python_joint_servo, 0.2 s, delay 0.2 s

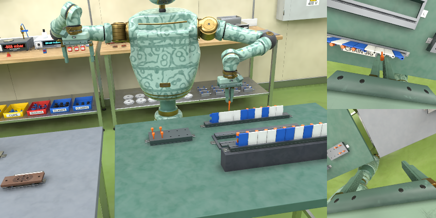R joints 107 71 -77 110 -136 148 162, 382 -369 1240, 0 0 -100, 0 -100 0, 110. L joints 40 77 -54 134 102 -103 97, 306 326 987, 1 0 -100, 19 -98 0, 10. Torso joints 413. Camera 1748 113 1590, -91 -7 -41, -6 100 -6
right.servo_j([1.874, 1.233, -1.338, 1.916, -2.377, 2.585, 2.833])
right.gripper.move(0.110)
left.servo_j([0.701, 1.344, -0.942, 2.334, 1.784, -1.793, 1.692])
left.gripper.move(0.010)
torso.move(0.413)

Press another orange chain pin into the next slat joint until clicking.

right.servo_j([1.875, 1.232, -1.339, 1.916, -2.378, 2.585, 2.833])
left.servo_j([0.574, 1.601, -0.955, 2.318, 1.688, -1.453, 1.394])
left.gripper.move(0.000)
